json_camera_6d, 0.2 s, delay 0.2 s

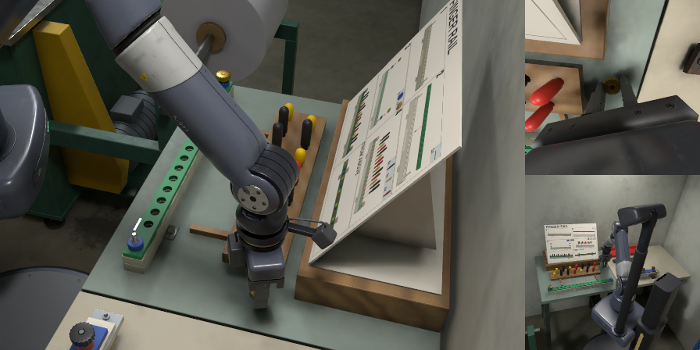R -6 171 885, -4 74 67, 15 67 -73, 28. Base. Camera 745, 4 -74 -67
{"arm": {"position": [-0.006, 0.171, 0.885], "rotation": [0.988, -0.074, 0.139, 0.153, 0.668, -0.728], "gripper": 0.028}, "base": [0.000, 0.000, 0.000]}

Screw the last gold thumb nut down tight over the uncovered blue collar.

{"arm": {"position": [-0.045, 0.134, 0.868], "rotation": [0.938, -0.205, 0.279, 0.344, 0.640, -0.687], "gripper": 0.015}, "base": [0.000, 0.000, 0.000]}
